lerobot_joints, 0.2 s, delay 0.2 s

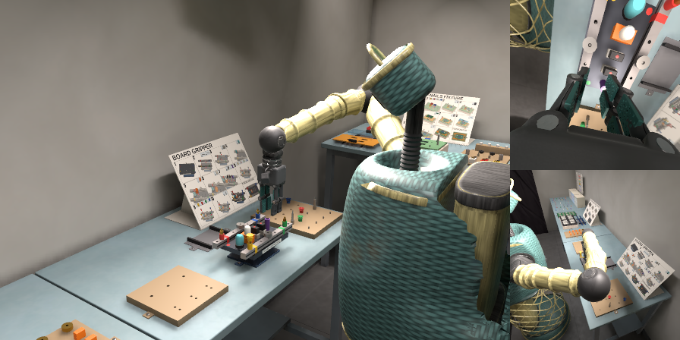R joints 124 49 68 132 -70 -79 -11, 523 -135 141, 0 1 -100, 100 -4 0, 30. Torso joints 578. Base. Camera -264 1153 783, 52 -79 -32, -83 -55 0
{"j1.pos": 124.2, "j2.pos": 48.8, "j3.pos": 67.8, "j4.pos": 131.9, "j5.pos": -70.3, "j6.pos": -78.6, "j7.pos": -11.1, "grip.pos": 27, "t1.pos": 577.9, "forward.pos": 0.0, "left.pos": 0.0, "turn_left.pos": 0.0}

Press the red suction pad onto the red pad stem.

{"j1.pos": 124.3, "j2.pos": 60.1, "j3.pos": 64.1, "j4.pos": 131.7, "j5.pos": -74.6, "j6.pos": -82.5, "j7.pos": -21.2, "grip.pos": 27, "t1.pos": 578.1, "forward.pos": -0.1, "left.pos": 0.1, "turn_left.pos": 0.0}
